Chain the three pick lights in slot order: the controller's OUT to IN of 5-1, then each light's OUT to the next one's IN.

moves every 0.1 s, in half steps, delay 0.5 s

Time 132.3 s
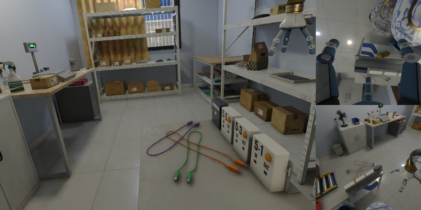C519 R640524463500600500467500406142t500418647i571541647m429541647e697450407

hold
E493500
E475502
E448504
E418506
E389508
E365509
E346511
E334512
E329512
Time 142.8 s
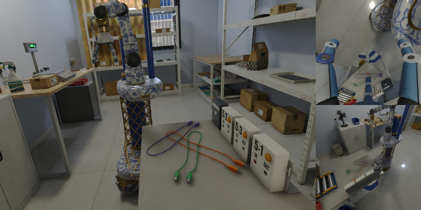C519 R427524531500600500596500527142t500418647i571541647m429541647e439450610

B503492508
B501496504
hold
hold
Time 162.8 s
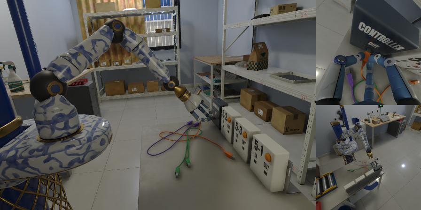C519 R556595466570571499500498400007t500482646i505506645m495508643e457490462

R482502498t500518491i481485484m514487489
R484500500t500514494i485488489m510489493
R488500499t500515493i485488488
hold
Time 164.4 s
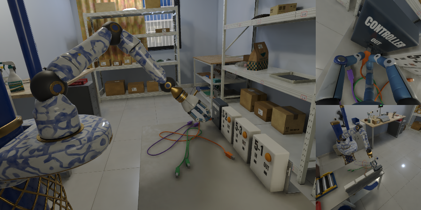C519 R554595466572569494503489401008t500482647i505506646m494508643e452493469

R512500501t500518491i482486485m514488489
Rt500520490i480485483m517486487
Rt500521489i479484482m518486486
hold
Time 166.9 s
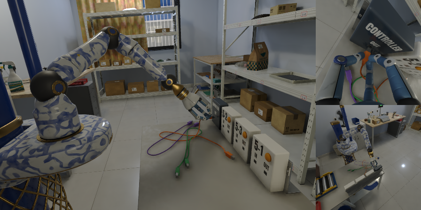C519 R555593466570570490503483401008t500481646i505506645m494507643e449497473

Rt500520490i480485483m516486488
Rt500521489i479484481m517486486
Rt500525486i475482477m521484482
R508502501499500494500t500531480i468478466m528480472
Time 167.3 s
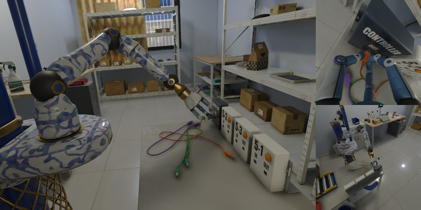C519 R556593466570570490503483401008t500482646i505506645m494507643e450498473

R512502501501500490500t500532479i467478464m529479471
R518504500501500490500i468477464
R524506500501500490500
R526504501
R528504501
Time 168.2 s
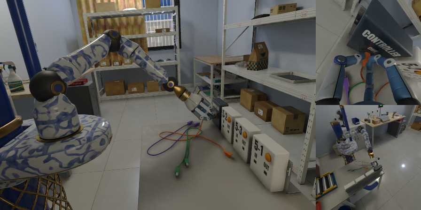C519 R558594467575566490502483401007t500484645i503507645m494508643e450500474

R500498498
Rt500531480
hold
hold
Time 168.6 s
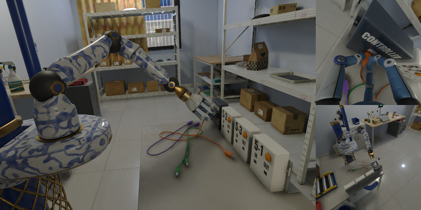C519 R559594467575565490502483401007t500484645i504507645m494508643e451500474

R508500499
R514500499
R520502500
R524504500
R524504500
R522504500
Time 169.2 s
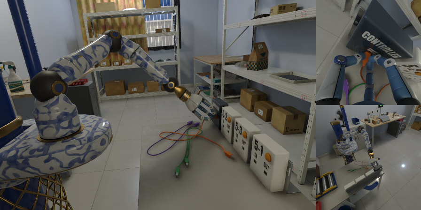C519 R559594467575565490502483401007t500484645i504507645m495508643e450500474

R510500499
R500498498
R500498498
R502498498
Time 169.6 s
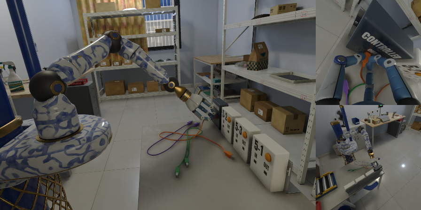C519 R559594467575565490502483401007t500484645i503507645m494508643e451501474

hold
hold
R500498500
R498500500t500524486i474481475m523483480
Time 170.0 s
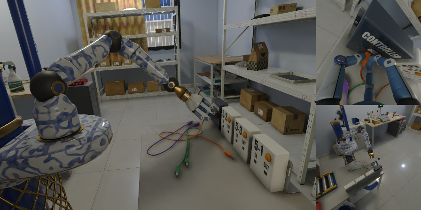C519 R559594467575565490502483401007t500484645i504507645m495508643e450500474

Rt500509496i490493493m509493494
Rt500499500i500501500m500500501
Rt500499500i501501500m499500500
Rt500499500m499500500
Rt500498499i500501499m498500499
Rt500494499i505503499m493502500
Rt500491500i513505500m487503502
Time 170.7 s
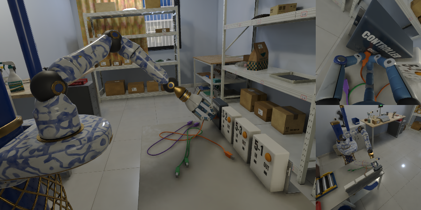C519 R559594467576565490502483401009t500482646i505508646m494509643e450500474

Rt500494501i513504501m486503503
Rt500498501i510502501m491501502
Rt500502501i507501501m496500501
Ri507501502m499500501
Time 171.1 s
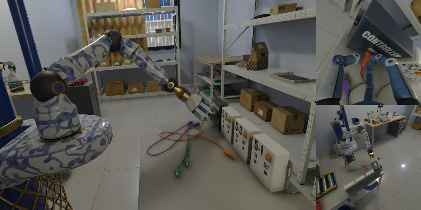C519 R559594467576565490502483401018t500477645i509510645m490511643e450500474

Ri508501503
Ri509501503
R500498500i510501503
R500498500i510501503
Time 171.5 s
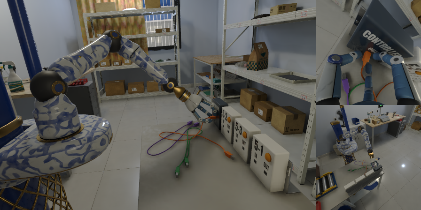C519 R558594467575565490502483401031t500474646i517512645m479513646e450500474

R498498500i511502502
R494490501i510502502
R490480499i510502502
R485468495498504500500
R481462486496512500500
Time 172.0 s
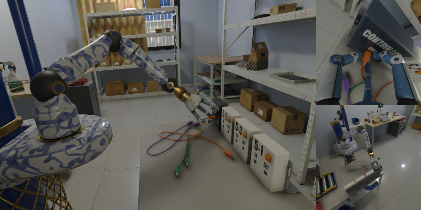C519 R558594467575565490502483401032t500475646i518512646m478513647e450500474

R475456468500520500500i496500500
R473454446506528501500t500501500i494500499m501499500
R475464426510534503500t500502500i493499498m503498499
R480478416514534503500t500509497i487494494m511493495
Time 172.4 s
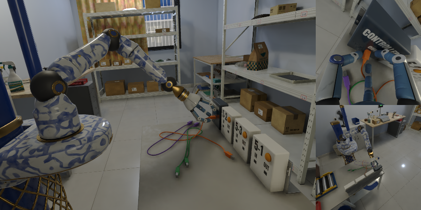C519 R556591466576565490501483401037t500475646i527513647m478513647e447497475

R485490411517534504500t500501500i496498499m502499500e511490489
R487498409517534506500t500506498i491495497m507496497e519492486
R490506415517534504500t500496502i503502503m495503503
R492510414517534504500i503502502m495503502
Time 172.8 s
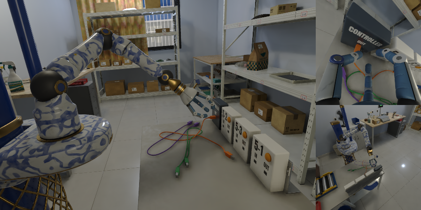C519 R551582458572566480486485402035t500476646i525514647m479512646e438496479

R496518416515534507500
R496524420513534507500
R499528428511534507500t500499500
R500530440507532507500
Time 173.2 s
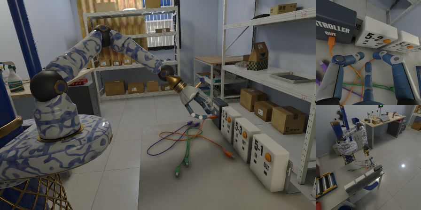C519 R547581437563572471460497408020t500481645i516509644m485509644e442493475

R501534452503530506500
R503534468498526504500
R504530480496520502500
R505524489494516501500
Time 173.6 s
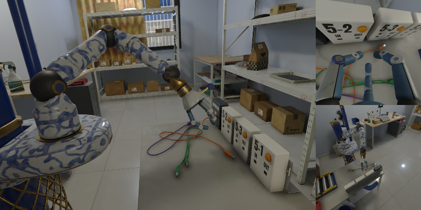C519 R547585422553577465442503419030t500477647i520512646m480512647e450497473

R502514496496508500500
hold
R500500500500500500500
hold
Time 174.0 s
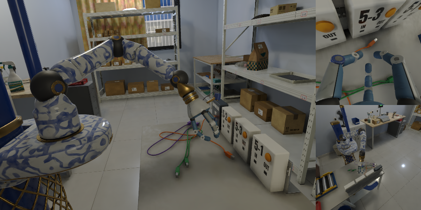C519 R547593412541579455425502434031t500477647i520512646m480512647e455511475

hold
R513496487
R526496473
R533510467500498500500
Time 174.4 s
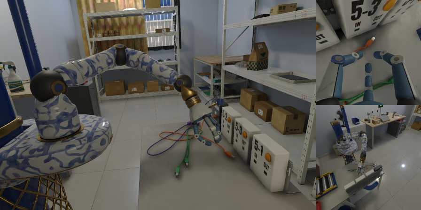C519 R547595411539579452423500437031t500477647i520512646m480512647e456515476

R529526471
R522532478500498500500
R513528485
R507524491
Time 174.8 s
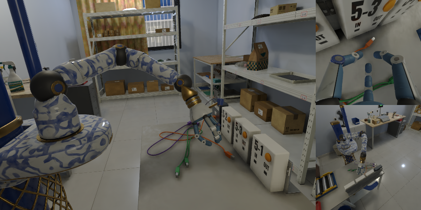C519 R549594410539579452423500437031t500477647i520512646m480512647e458515474

R503518494t500503500i498499500m502499500
R504514496t500505500i496498500m503498500
R504512496t500505500i496497500m501498501
Rt500505500i496497500m500498502
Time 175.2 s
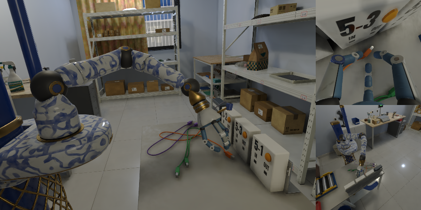C519 R554600404539579453423500436031t500477647i520512646m480512647e464519470

R502506498t500505500i496497500m499498502
Rt500505500i496498500m499498502
Rt500503498i496498498m499499500
Rt500505497i493496496m502497498
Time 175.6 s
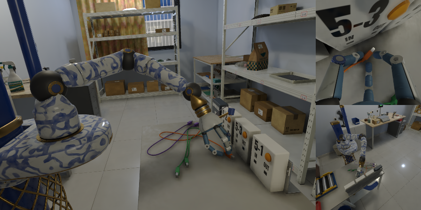C519 R555603403540579453423500436022t500480647i518510647m487510644e466521469

R502504500
R500492500
R500482500
R500476500t500505498i495497498m503496499
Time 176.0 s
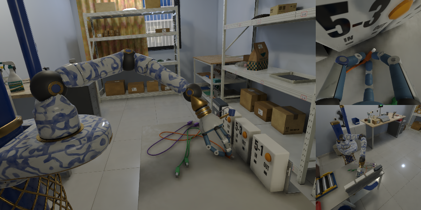C519 R555603403540579453423500436015t500484647i515509647m489508645e466521469

R496476500t500506497m506495497
R478486498t500507497i497498499m508494496
R458496498t500507497i495497497m508493495
R447502497t500508497i494497497m508492495
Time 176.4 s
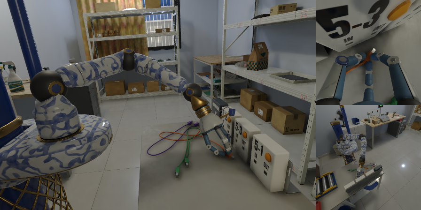C519 R555601403540579453423500436011t500485646i510506644m489508644e465520469

R450510499t500509496i494497496m509491494
R470522499i494497497m511490493
R488528499t500507497i497498499m508492495
R498520498t500502499i499500500m503498498
